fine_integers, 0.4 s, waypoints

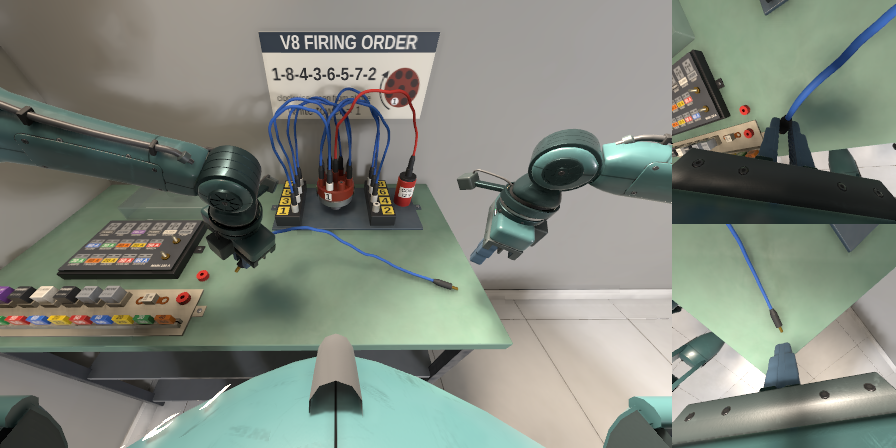R 385 -275 119, 7 4 -100, 86 -51 4, 0. L 381 176 120, 19 25 -95, -53 -78 -32, 14. Base. Head 0 43. Camera 112 0 460, 73 0 -68, 0 -100 0
38510,-27495,11930,-27271,-15504,-1276,0,38143,17619,11991,-27054,8340,-1610,1379,0,0,0,-7,7512

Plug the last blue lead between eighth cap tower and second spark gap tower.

38644,-27059,11228,-27567,-16028,-110,2700,38141,17616,12001,-27059,8339,-1621,0,-21,-4,-1,-9,7509
